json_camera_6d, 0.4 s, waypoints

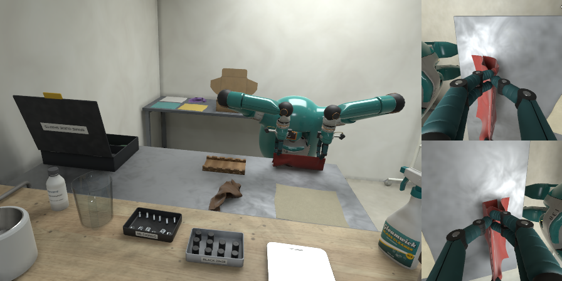R 343 57 1371, 0 86 52, 17 -51 84, 0, tips 0 -8 145, 12 5 146, -12 5 146. L 547 76 1343, -1 86 51, -16 50 -85, 0, tips 0 7 146, 12 -5 147, -12 -6 147. Base. Camera 621, 3 -93 -36
{"right": {"position": [0.343, 0.057, 1.371], "rotation": [-0.986, -0.091, 0.143, 0.169, -0.510, 0.843], "gripper": 0.000, "thumb": [0.000, -0.008, 0.145], "index": [0.012, 0.005, 0.146], "middle": [-0.012, 0.005, 0.146]}, "left": {"position": [0.547, 0.076, 1.343], "rotation": [0.986, 0.090, -0.138, -0.165, 0.504, -0.848], "gripper": 0.000, "thumb": [0.000, 0.007, 0.146], "index": [0.012, -0.005, 0.147], "middle": [-0.012, -0.006, 0.147]}, "base": [0.000, 0.000, 0.000]}

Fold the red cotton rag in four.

{"right": {"position": [0.337, 0.086, 1.352], "rotation": [-0.986, -0.090, 0.142, 0.168, -0.586, 0.793], "gripper": 0.000, "thumb": [0.000, -0.001, 0.142], "index": [0.012, 0.000, 0.144], "middle": [-0.012, 0.000, 0.144]}, "left": {"position": [0.542, 0.105, 1.324], "rotation": [0.986, 0.090, -0.138, -0.165, 0.583, -0.795], "gripper": 0.000, "thumb": [0.000, 0.000, 0.142], "index": [0.012, -0.001, 0.145], "middle": [-0.012, 0.000, 0.145]}, "base": [0.000, 0.000, 0.000]}
